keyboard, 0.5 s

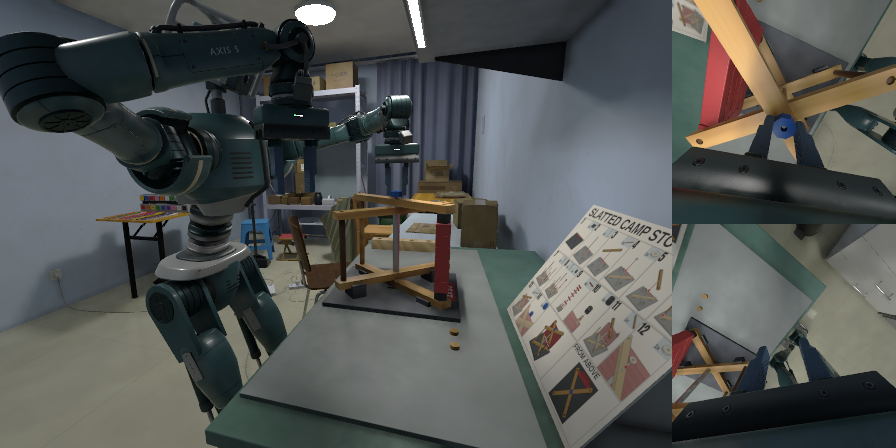R -68 40 529, -1 100 -1, -85 -1 -52, 43. L 158 85 861, 0 100 0, -99 0 17, 29. Base. Camera 375, -1 19 98, 100 3 0

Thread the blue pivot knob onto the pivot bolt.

L> e59 x28
